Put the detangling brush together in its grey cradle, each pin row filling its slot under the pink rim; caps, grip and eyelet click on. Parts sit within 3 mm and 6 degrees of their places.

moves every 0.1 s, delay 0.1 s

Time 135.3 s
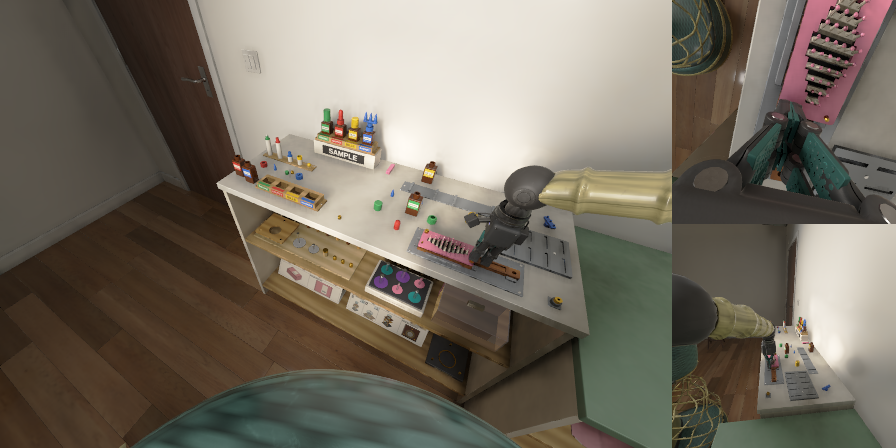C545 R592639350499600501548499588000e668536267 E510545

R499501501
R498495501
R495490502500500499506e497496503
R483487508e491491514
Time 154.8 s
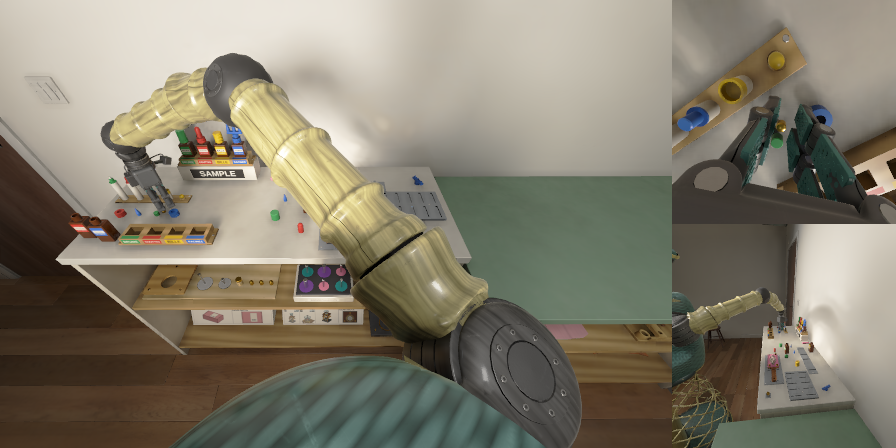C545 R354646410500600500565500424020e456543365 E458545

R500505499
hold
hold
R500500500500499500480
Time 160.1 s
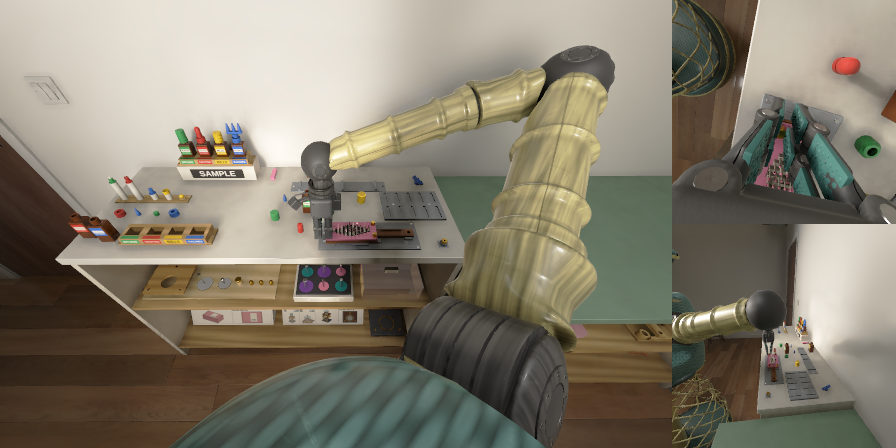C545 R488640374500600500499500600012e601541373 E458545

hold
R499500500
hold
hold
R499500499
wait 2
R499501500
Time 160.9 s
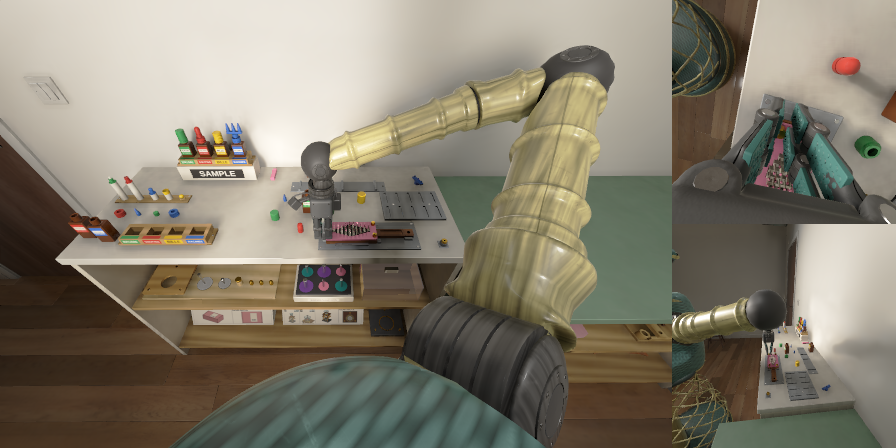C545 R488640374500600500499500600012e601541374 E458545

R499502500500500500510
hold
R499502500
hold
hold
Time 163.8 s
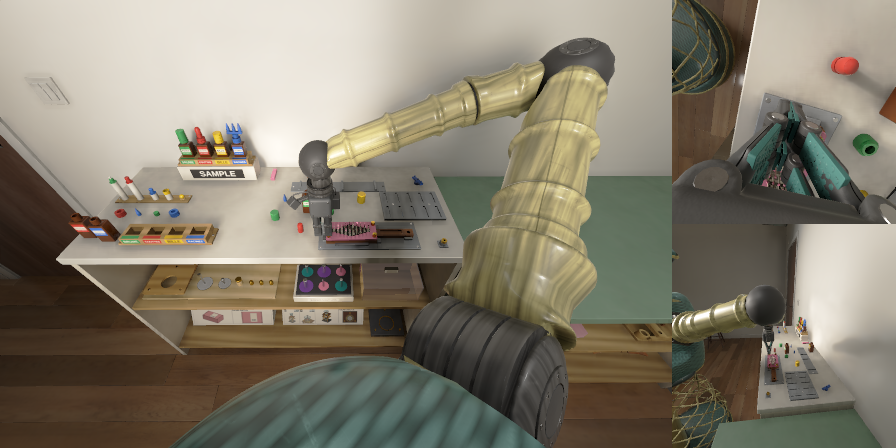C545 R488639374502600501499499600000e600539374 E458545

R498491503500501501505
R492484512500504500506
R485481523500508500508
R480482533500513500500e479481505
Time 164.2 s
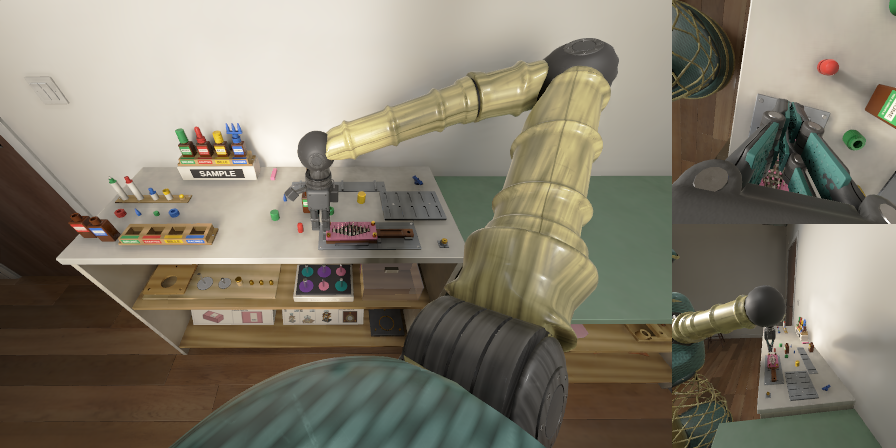C545 R486634378500600500503500600005e600539373 E458545

R477482539500518500507e474480507
R475483542500521500500e470479507
R473484543501523500507e468480507
R474487543501524500500
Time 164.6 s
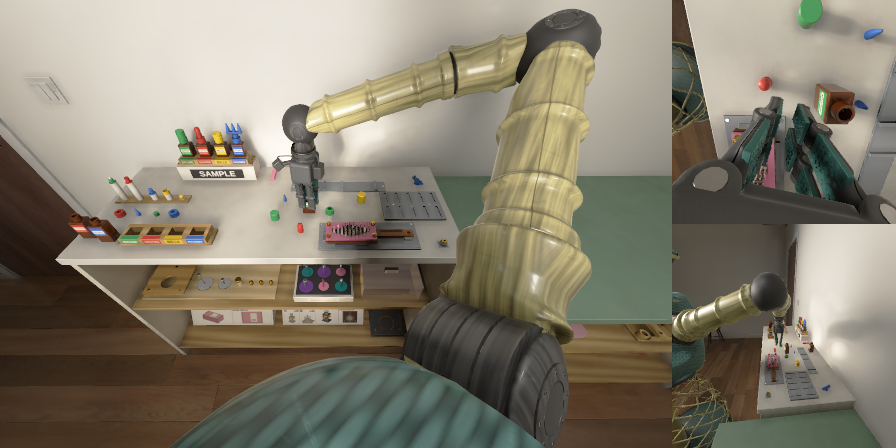C545 R475626396501600500531500595019e589530376 E458545

R474491544500526501506
R473497545501527501500e462489509
R473503545501527500505e460494511
R474508545501528500500e459497511
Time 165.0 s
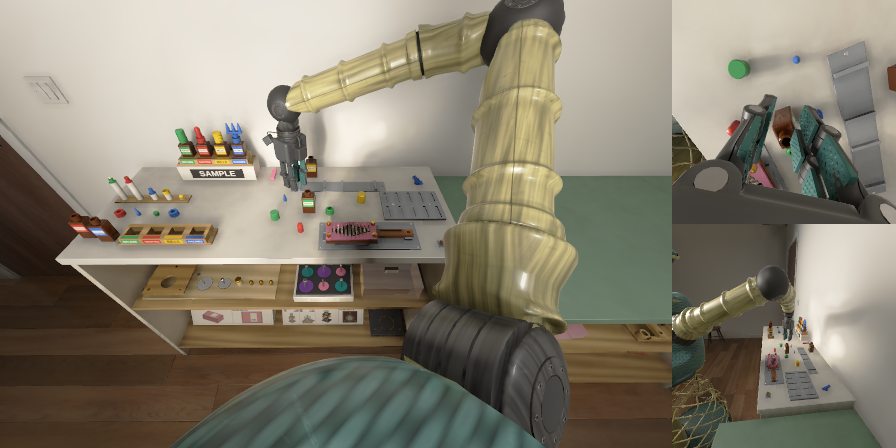C545 R464624415501600500565500576032e573523379 E458545

R474510545501528501500e458500510
R474511544501527501500e457503510
R474511544501526500500e457506510
R474511544501525500500e456510510
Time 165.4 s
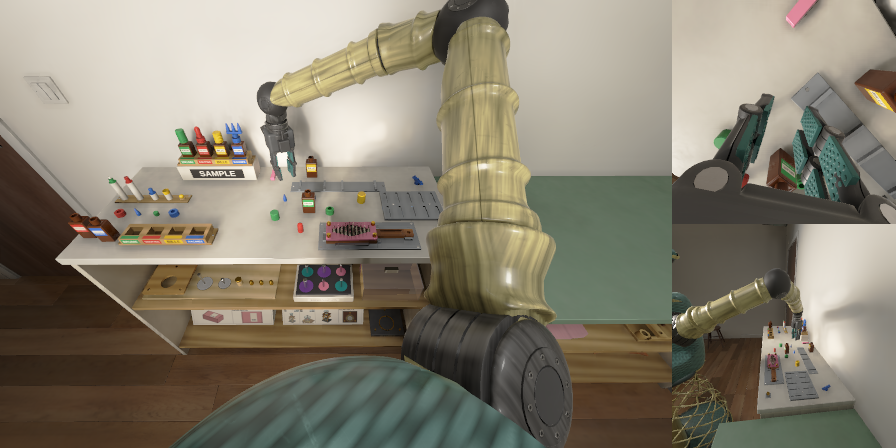C545 R452628435501600499590500543035e554523384 E458545

R475511544501523501500e457513509
R476511542501519501500e459515508
R478510538501516500500e461517507
R482510531501512500500e467518506
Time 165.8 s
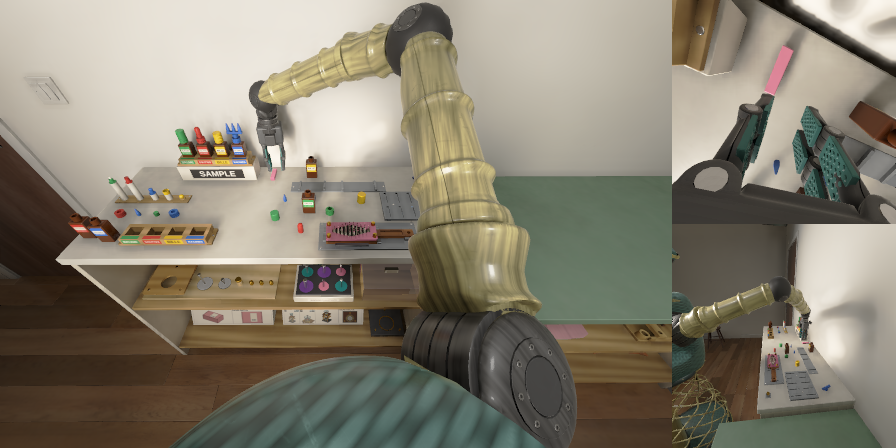C545 R441634453500600499599500512035e534529388 E458545

R486510523501508500500e476515503
R492509514502504500500e485511503
R497507507e494506502
R500504503e499503501
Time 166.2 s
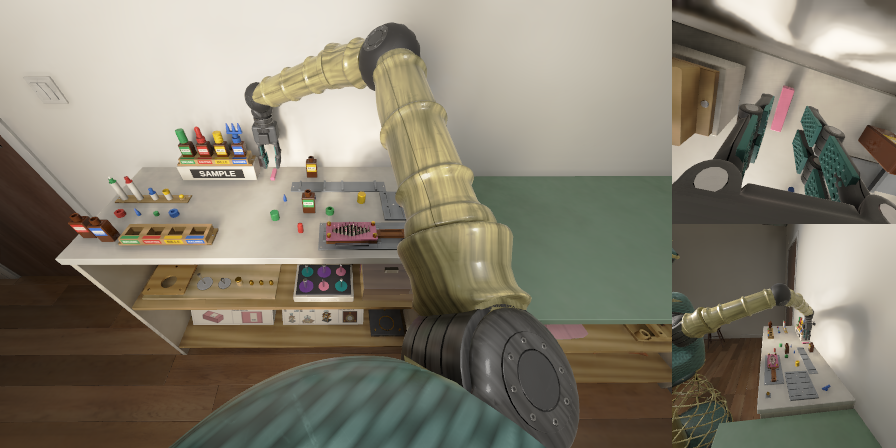C545 R436638462501600500600499502035e523536390 E458545

Re500501500
R500500499500501500500
hold
R500499499500500500500
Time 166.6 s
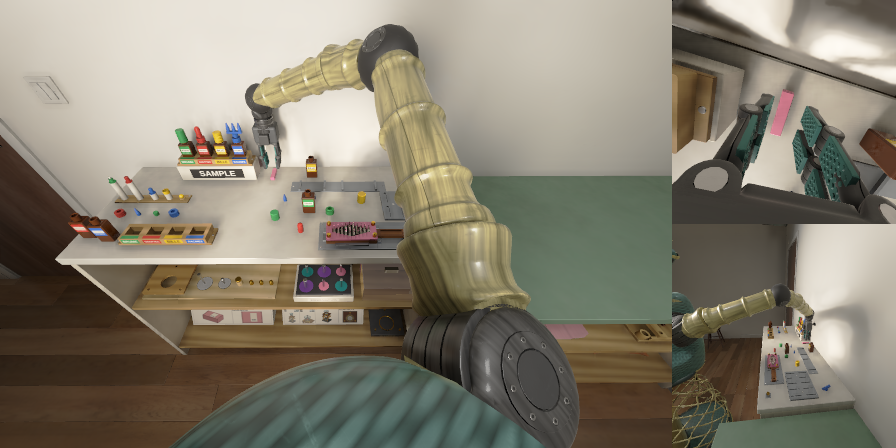C545 R436638463501600500600499501035e522536390 E458545

R500500499
R500504499
R499508499
R499512500
R499515500
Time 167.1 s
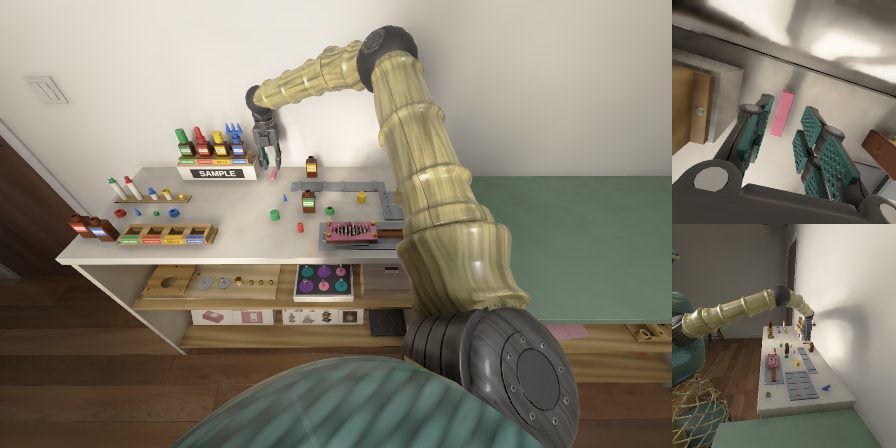C545 R436640463500600500600500501035e521537391 E458545

R500514500
R500511499
R500507499
R499504499
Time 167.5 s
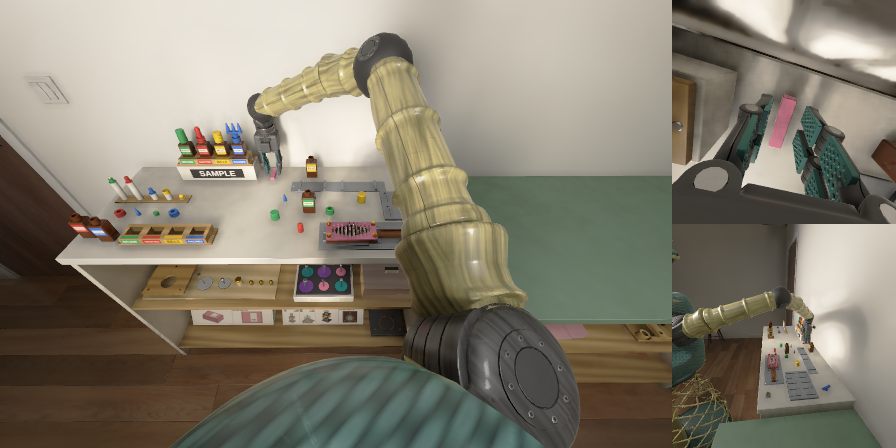C545 R436646463501600500600500501035e520540391 E458545

R499502500
hold
hold
R500498499500500501472
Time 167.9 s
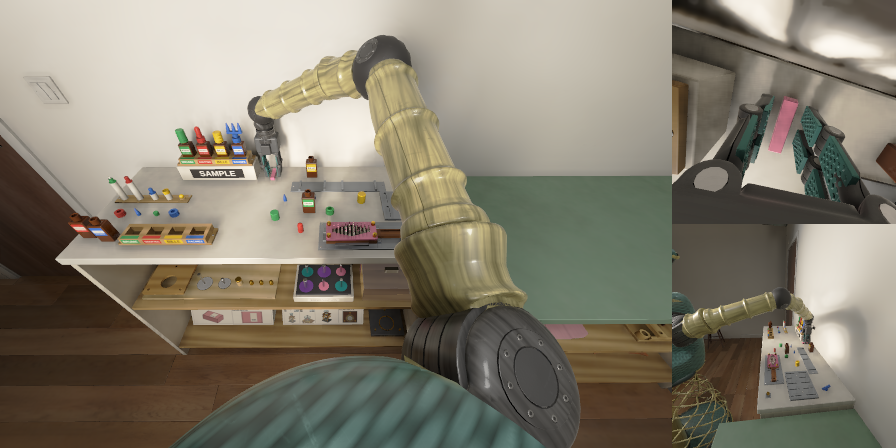C545 R435648463501600500600499501035e520540391 E458545

hold
hold
hold
hold
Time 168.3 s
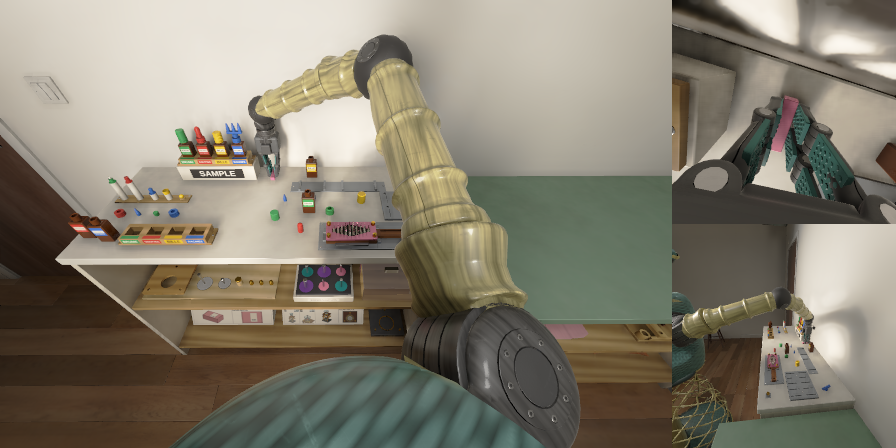C545 R435647463500600500600500501015e520540392 E458545

hold
hold
R500494499
R502488498
R511481491500497500500e518487498
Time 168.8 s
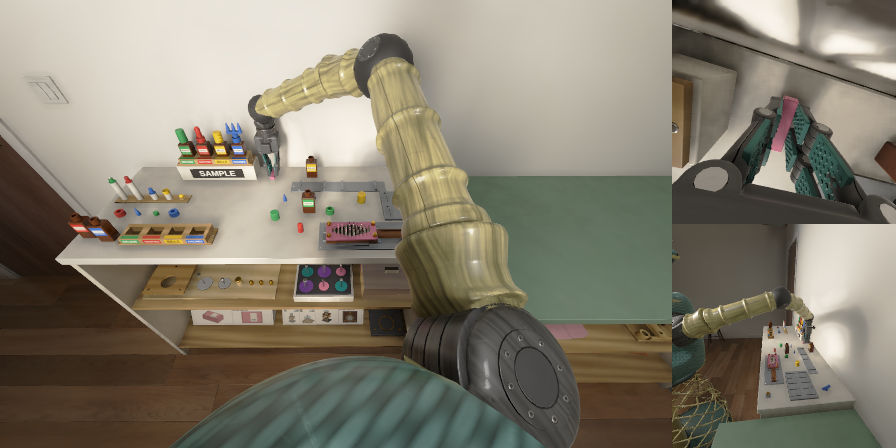C545 R436646463500600500600500501015e521540391 E458545

R521478482500494499500e532481496
R532480474500491500500e544478494
R539487468500487500500e551481493
R543492466499484499500e555486492
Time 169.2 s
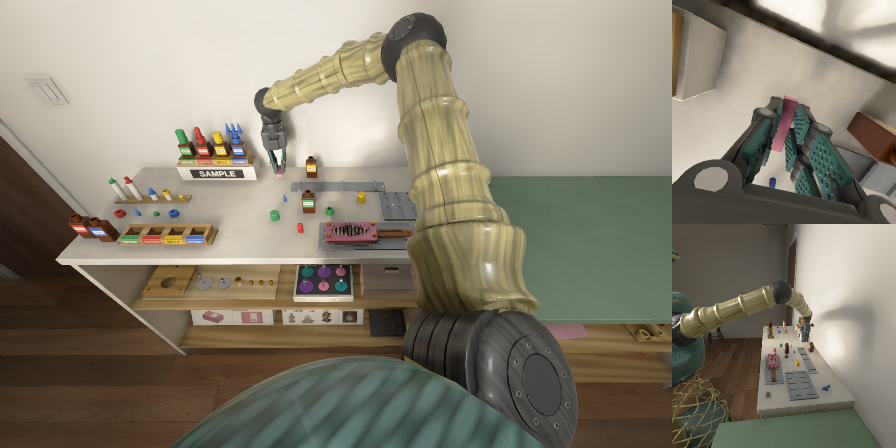C545 R446638454500600501599500512015e533532390 E458545

R542495465499482499500e554491491
R542497465499481499500e556495489
R544498465499480499500e556500488
R545498465499478499500e557504487
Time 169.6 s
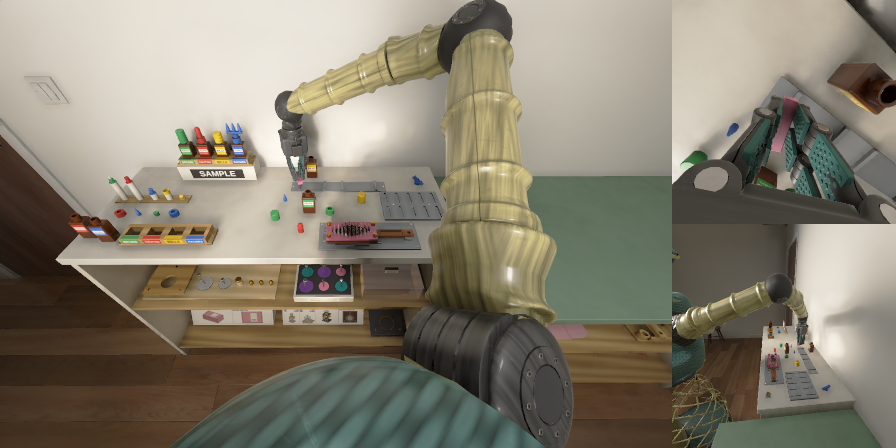C545 R465636439499600501592500539015e558527385 E458545

R544498464499477499500e557509486
R544499464499477499500e557513484
R544499465499477499500e557519482
R544498465499476499500e559526480
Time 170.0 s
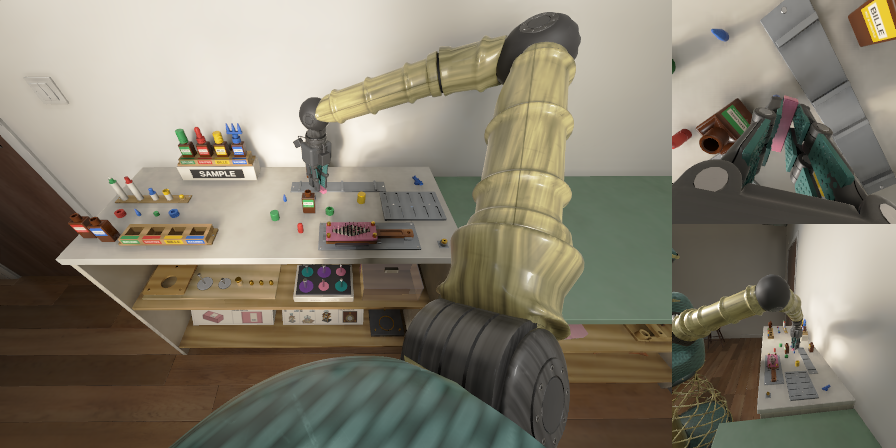C545 R484635424499600501574500568015e584531379 E458545

R543498466500477499500e557533479
R538499470500480499500e550537480
R532500474499483498500e543541482
R529500477499485498500
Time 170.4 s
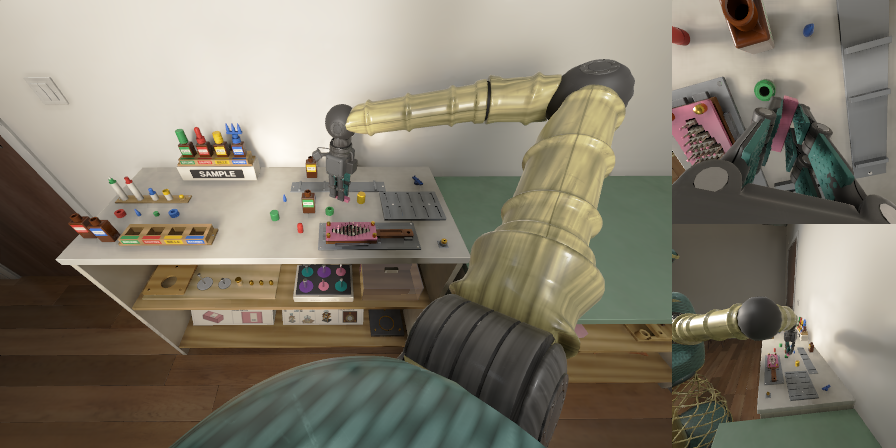C545 R501634410499600501548500588015e609545370 E458545

R523500481499488499500
R518499484499491499500
R516500486500492499500
R515500487500492499500e513572489
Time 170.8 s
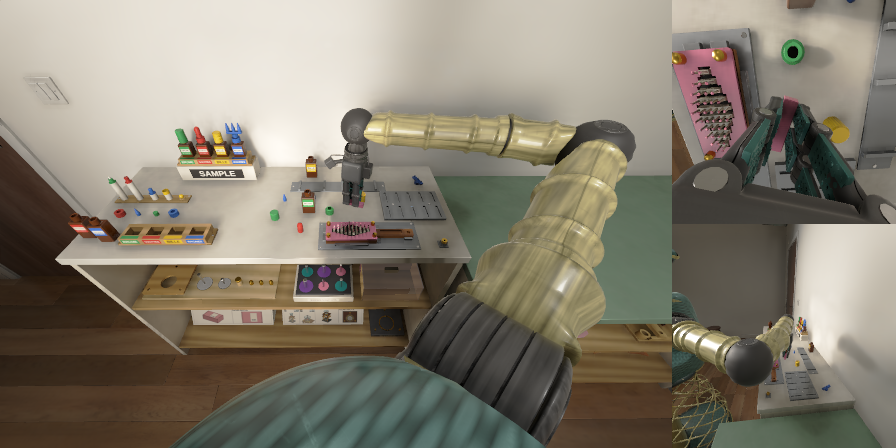C545 R511633403499600500533500594015e624569363 E458545

R517501486500492499500e508560487
R522500483500491498500e509554482
R528499476500488499500e513554473
R534499472499487499500e515552467
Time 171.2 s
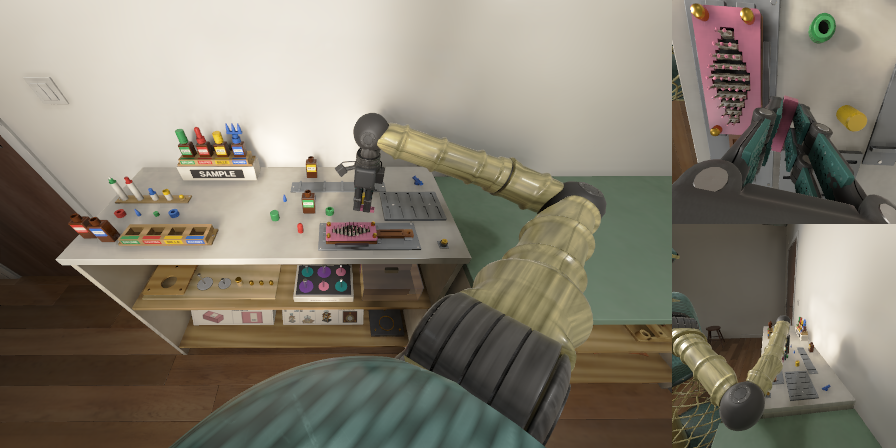C545 R519633396499600501520499598015e629600356 E458545

R539500470499488498500e514554462
R537504471499489498500e513546461
R529511477499492499500e515523465
R520516485499495498500e518501473
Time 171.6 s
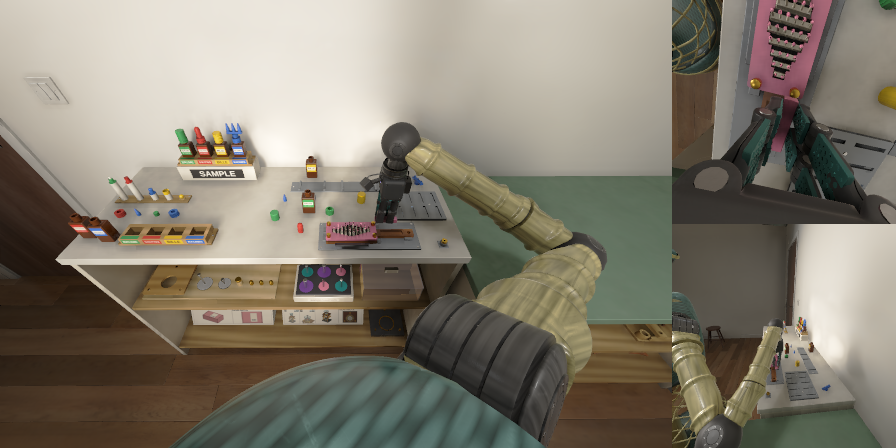C545 R535634383499600500503500600015e634623340 E458545

R510515492e514492484
R503510497e508492493
R500505500500500500500e504495497
hold
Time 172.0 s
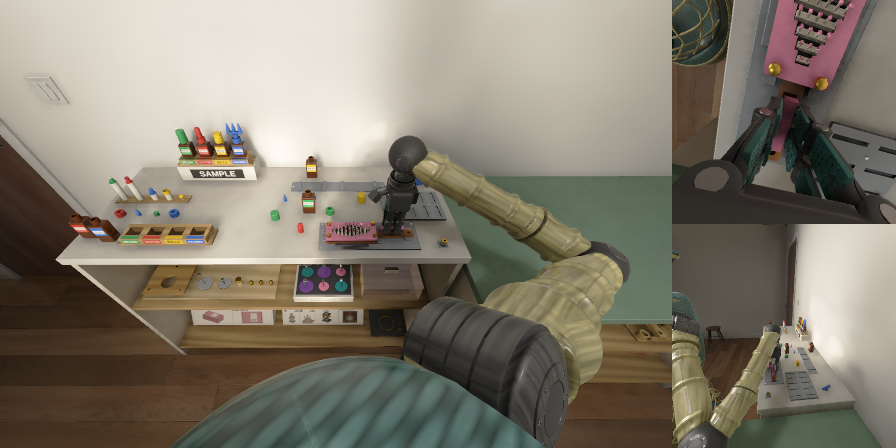C545 R539640381500600500500500600015e640622332 E458545

hold
hold
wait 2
R499499500
hold
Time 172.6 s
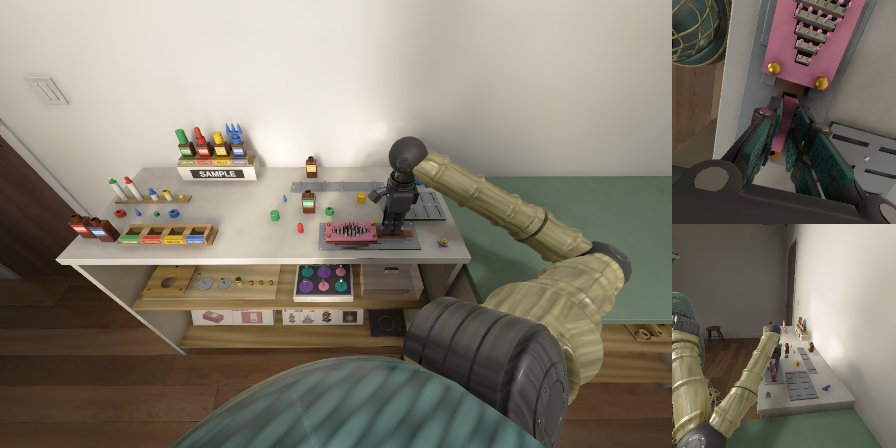C545 R539640381500600500500500600015e640622331 E458545

hold
hold
R499502498e503496499
R499504497e503492499
R499503498e504491499
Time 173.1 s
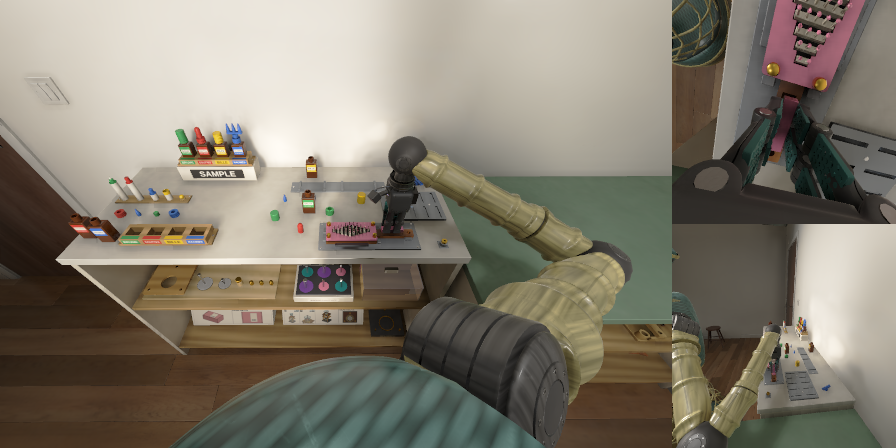C545 R539640381500600500500500600015e641621332 E458545

R499503499e504491499
R499503500e504491499
R500502500e504491499
Re502494500
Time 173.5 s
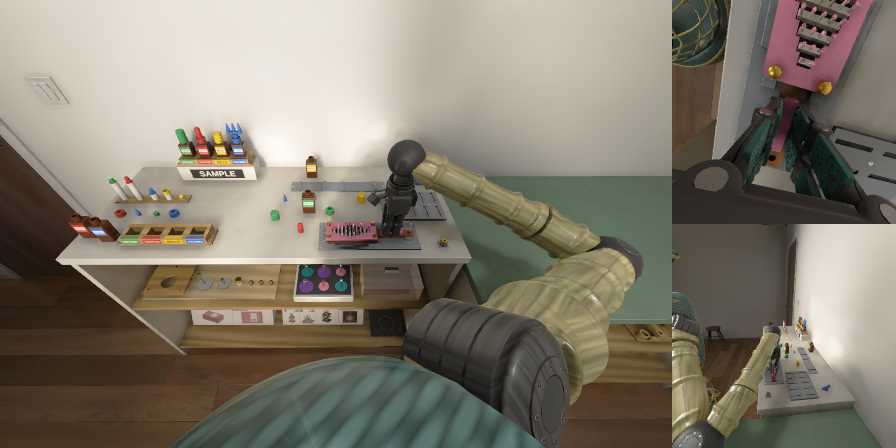C545 R538642380500600500500500600015e643617331 E458545

hold
hold
hold
R500501499e502496499
R500503499e503492499
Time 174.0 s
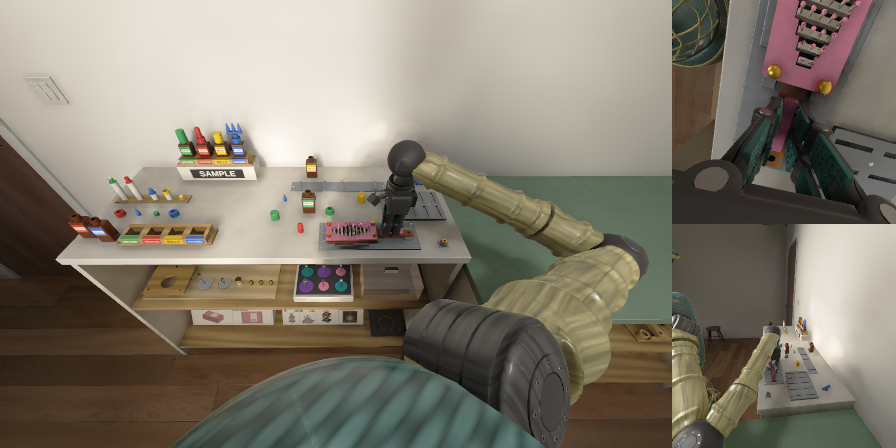C545 R538642380500600500500500600015e643615331 E458545

R499505499e503491499
R499508500e504493498
R499512500e503497497
R500515500
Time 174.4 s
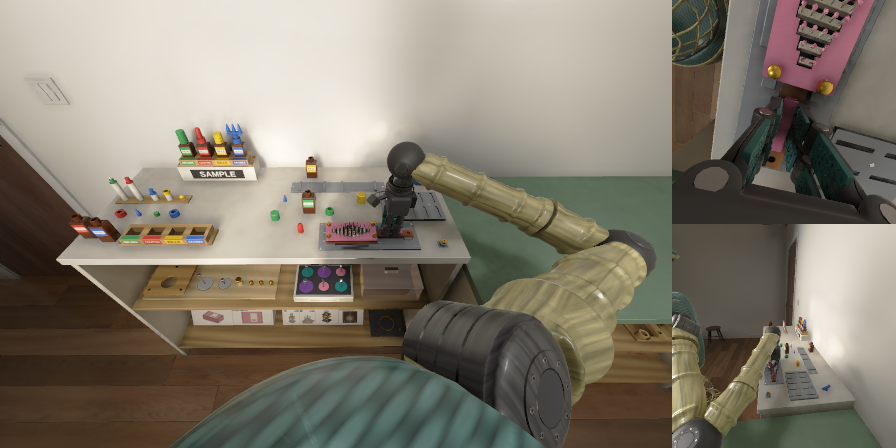C545 R538643381500600500500500600015e644612332 E458545

R500515499
hold
hold
R499508500
